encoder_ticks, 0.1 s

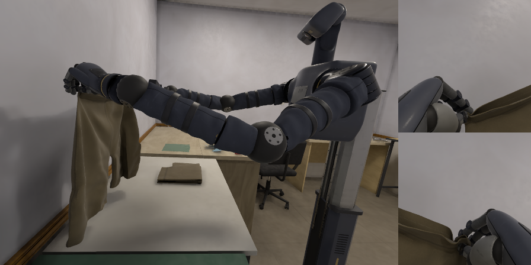R joints 73 6 -45 38 39 -5 10, 883 -56 521, 78 33 -53, 52 13 84, 0, tips 17 48 121, 25 58 126, 3 55 125, -12 49 122, -27 51 110. L joints 57 30 -20 58 94 -25 -43, 819 298 525, 76 -41 -50, -53 5 -85, 0, tips 11 -51 120, 21 -55 126, 4 -58 128, -13 -47 122, -28 -49 109. Torso joints 877. Base. Camera 430 800 532, 10 -98 -20, -99 -11 6
2878,2117,1538,2484,2491,1986,2161,0,17,48,121,25,58,126,3,55,125,-12,49,122,-27,51,110,2700,2385,1824,2713,3118,1758,1553,0,11,-51,120,21,-55,126,4,-58,128,-13,-47,122,-28,-49,109,877,0,0,2048

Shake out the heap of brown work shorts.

2873,2127,1506,2482,2517,2004,2168,0,20,72,107,20,36,117,4,46,120,-12,49,122,-27,51,110,2685,2381,1838,2709,3135,1748,1523,0,20,-73,107,20,-33,116,5,-43,120,-13,-47,122,-28,-49,109,877,0,0,2048
